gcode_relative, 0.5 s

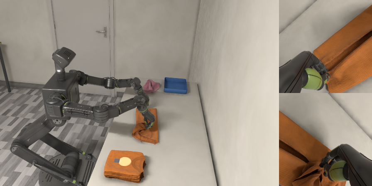R 630 -95 829, -20 0 -98, 98 1 -20, 0, tips 16 58 117, 24 53 124, 5 39 120, -13 47 122, -28 49 109. L 593 181 814, -21 0 -98, -98 -1 21, 0, tips 16 -48 121, 16 -60 125, 4 -55 123, -12 -53 122, -28 -55 110. Base. Camera 573 -1474 1827, 0 88 -47, 100 3 4

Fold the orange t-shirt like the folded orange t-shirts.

T1 G91 G1 X1.2 Y0.2 Z0.7 A0.0 B0.0 C0.0 S6.3
T1 M100 (thumb) -4.4 -39.9 17.2
T1 M100 (index) 1.1 18.4 9.0
T1 M100 (middle) -1.5 12.7 2.8
T1 M100 (ring) 0.0 10.4 -0.1
T1 M100 (little) -0.5 10.5 0.2
